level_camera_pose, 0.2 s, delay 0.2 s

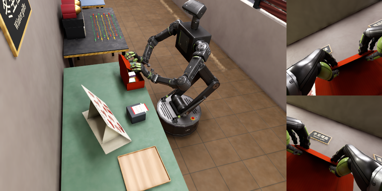R -106 1005 1521, -80 3 -60, -3 -100 -2, 16, tips 15 29 124, 20 58 127, 4 62 126, -14 64 124, -27 58 109. L -63 1007 1404, -100 5 3, 5 100 1, 16, tips 15 -30 124, 20 -59 125, 4 -63 126, -13 -65 124, -29 -58 110. Base. Camera 1198, 2 68 73, 100 -3 0
R473751630420503440497400498016t500500500i500500500m500500500r500500500l500500500 L484752601400505503505600501016t500500500i500500500m500500500r500500500l500500500 B500500500

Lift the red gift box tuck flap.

R472756630420505440496400497033t500495501i500512498m500512499r502511495l500514500 L483755601400506503506600502033t500506499i500491500m500489498r501492496l501486499
